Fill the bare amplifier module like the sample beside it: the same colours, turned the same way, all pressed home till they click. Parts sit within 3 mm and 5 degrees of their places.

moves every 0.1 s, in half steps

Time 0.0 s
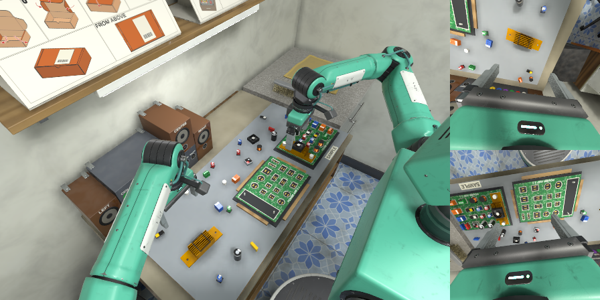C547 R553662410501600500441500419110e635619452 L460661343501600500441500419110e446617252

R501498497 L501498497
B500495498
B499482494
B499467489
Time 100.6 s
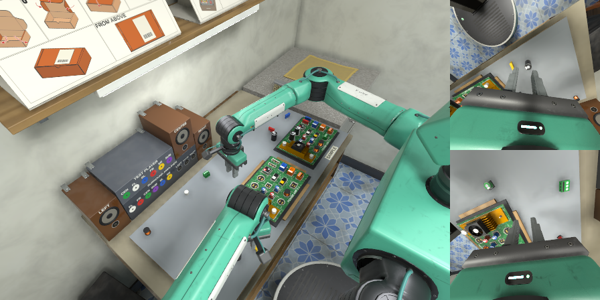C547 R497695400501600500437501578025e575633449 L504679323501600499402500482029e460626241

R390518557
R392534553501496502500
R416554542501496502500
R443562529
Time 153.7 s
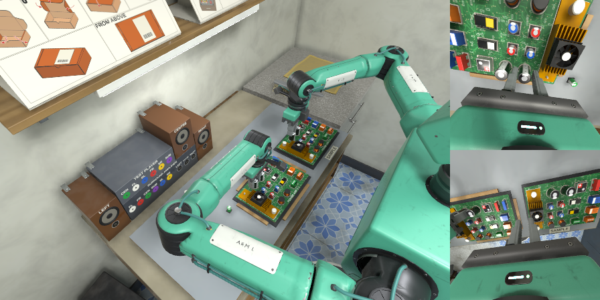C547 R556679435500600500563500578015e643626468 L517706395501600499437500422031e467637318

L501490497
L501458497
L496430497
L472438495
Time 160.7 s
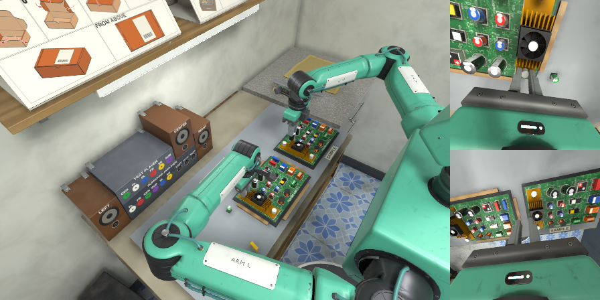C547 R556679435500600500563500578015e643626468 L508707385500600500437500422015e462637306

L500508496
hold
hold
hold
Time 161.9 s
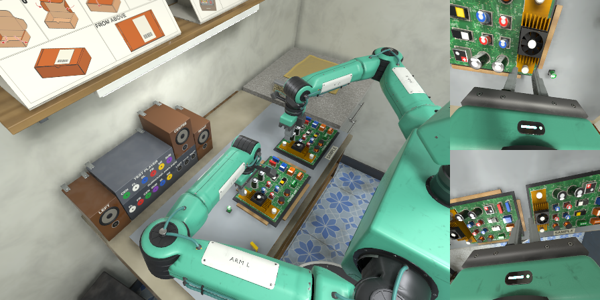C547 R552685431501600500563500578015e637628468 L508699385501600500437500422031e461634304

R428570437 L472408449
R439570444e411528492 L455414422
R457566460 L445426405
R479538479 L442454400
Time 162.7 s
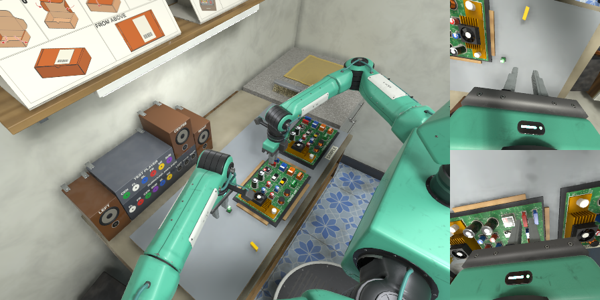C547 R538702420501600500563500578015e617636467 L487679351501600500437501422031e456625260

L468500447
L485500474
hold
L503498501
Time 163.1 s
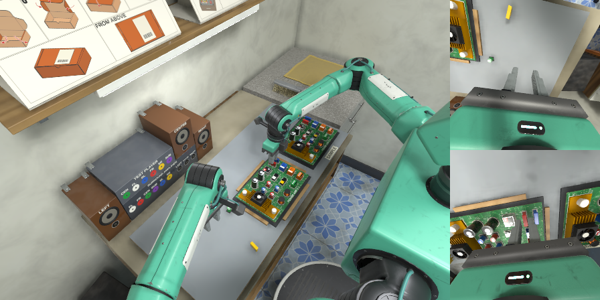C547 R538702420500600500563500578015e618636467 L480679341501600500437501422031e458625251

hold
hold
hold
R503498498
hold
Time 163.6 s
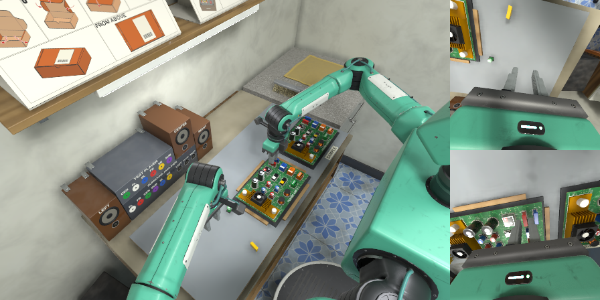C547 R538702420500600500563500578015e618636467 L481679341501600500437500422031e458625251

hold
hold
R501500497500500500485
hold
R502498499
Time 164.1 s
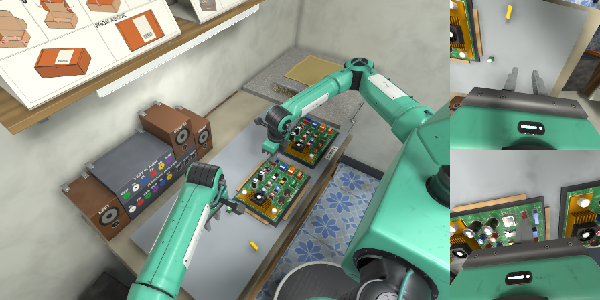C547 R538702420501600500563500578000e617636467 L481679342501600500437500422031e458625251

hold
R502500499
R502506499
R502514499
R503520498
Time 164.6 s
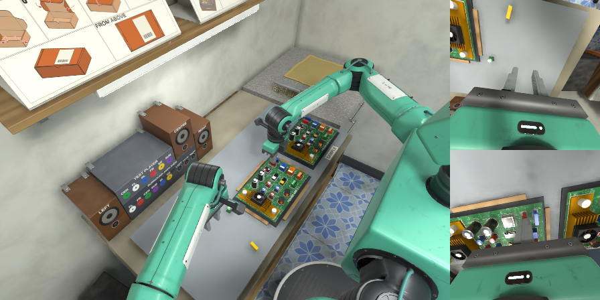C547 R538704420501600500563500578000e617636467 L481679342501600500437500422031e458625251

R503524498
R502538499
R502544499
R504544500499500498500
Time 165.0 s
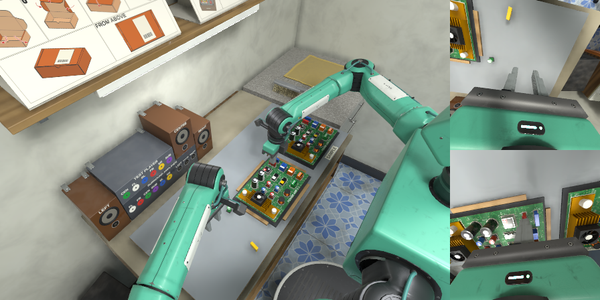C547 R538704420500600501563500578000e617637467 L481679341501600500437500422031e458625251

R504532500
R504512500
R503494498
R503482498
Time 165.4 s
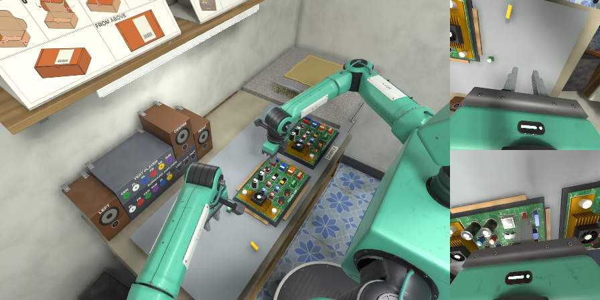C547 R538704420501600500562499578000e617637467 L480680342501600500437500422031e458625251

R503478498
R505486497
R503494498
hold
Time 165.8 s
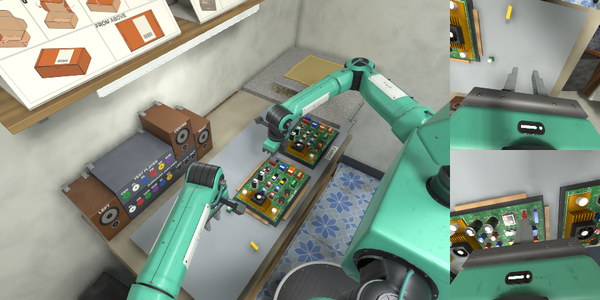C547 R538701420500600500563500578000e618636467 L481679341501600500437500422031e458625251

hold
hold
R515460506500500500540e514474504
R528422514
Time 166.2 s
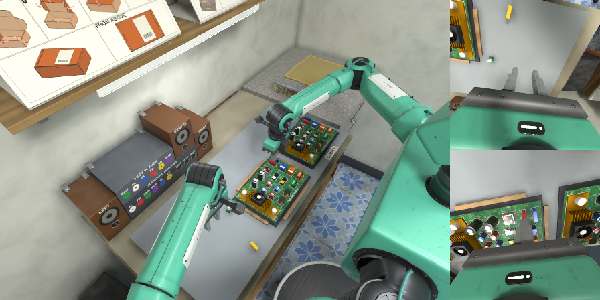C547 R539698420501600500563500578000e619634467 L480679342501600500437500422031e458625251

R540406523
R548408528
R541410525
R529418516
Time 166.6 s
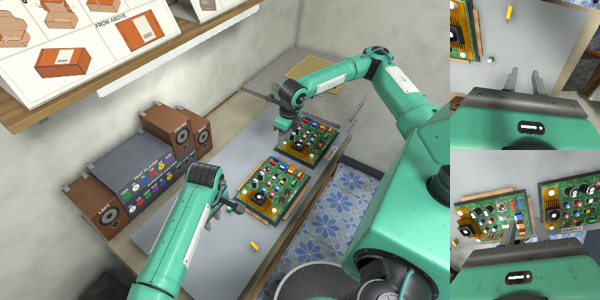C547 R548678426500600500563500578040e631625468 L481679342501600500437500422031e458625251

R516450507
R505482502
R500498500
hold
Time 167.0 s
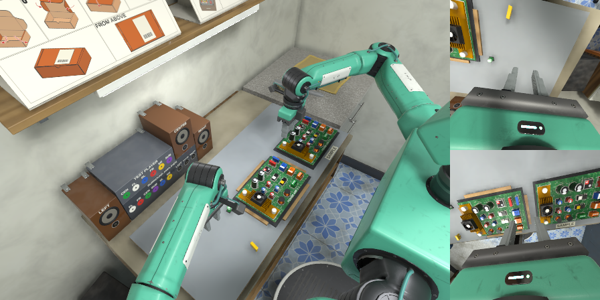C547 R550671427500600500563500578040e633623468 L481679342501600500437500422031e458625251

hold
hold
hold
hold
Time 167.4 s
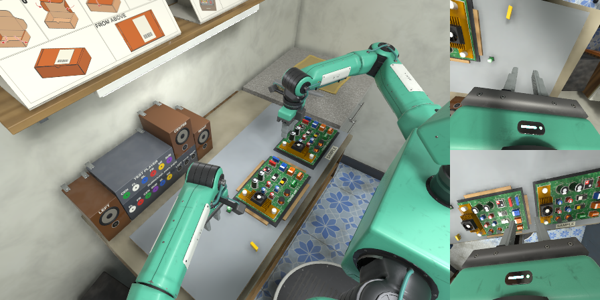C547 R549671427501600500563500578040e633623468 L481679342501600500437500422031e458625251

hold
hold
hold
hold
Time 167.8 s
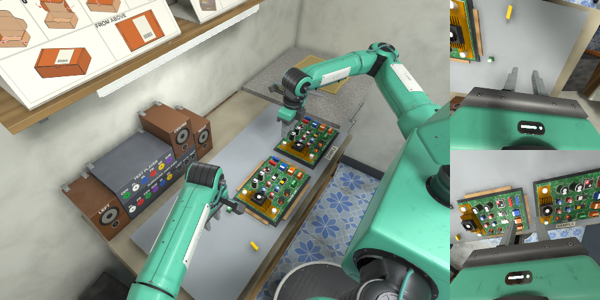C547 R549672427501600500563500578040e633623468 L481679342501600500437500422031e458625251

done
